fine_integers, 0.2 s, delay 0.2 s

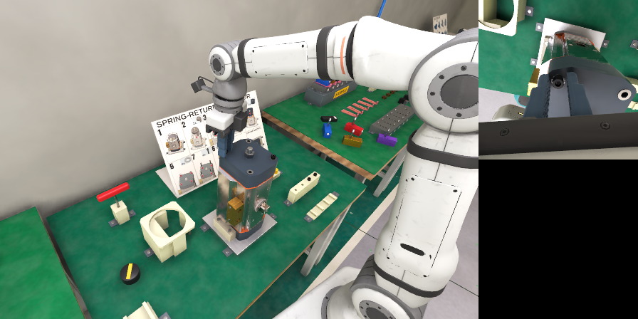R 497 111 1040, 0 0 -100, 48 -88 0, 19. Base. Camera 59 390 1451, 61 -46 -65, -54 -84 8
49719,11059,104041,-30408,-7786,31,1950,0,0,0

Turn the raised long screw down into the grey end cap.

49714,11072,104043,-27591,-15012,-10,1950,0,1,0
